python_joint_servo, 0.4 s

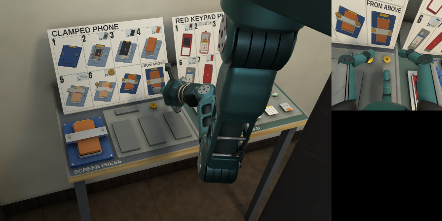R joints 44 -3 97 63 -58 55, 477 -235 71, 66 -41 -63, -65 -73 -20, 64, tips 0 -40 153, 35 20 153, -35 20 152. Torso joints 763. Base. Camera -151 439 818, 51 -54 -67, -68 -73 7
arm.servo_j([0.770, -0.060, 1.694, 1.095, -1.018, 0.967])
arm.gripper.move(0.064)
arm.move_thumb(0.000, -0.040, 0.153)
arm.move_index(0.035, 0.020, 0.153)
arm.move_middle(-0.035, 0.020, 0.152)
torso.move(0.763)
base.move(0.000, 0.000, 0.000)

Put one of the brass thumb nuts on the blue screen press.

arm.servo_j([0.748, 0.105, 1.645, 0.865, -1.271, 1.263])
arm.gripper.move(0.047)
arm.move_thumb(0.000, -0.034, 0.152)
arm.move_index(0.030, 0.017, 0.152)
arm.move_middle(-0.031, 0.017, 0.152)
